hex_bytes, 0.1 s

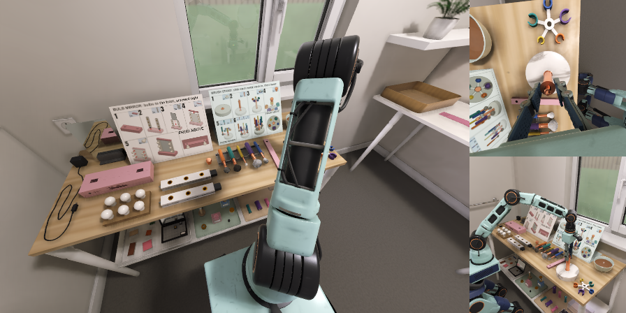R 341 475 593, 0 100 1, 48 1 -88, 32. Base. Head -18 47. Camera 624, 0 73 69, 100 0 0

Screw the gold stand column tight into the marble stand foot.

800800800800800800E07800800800800800
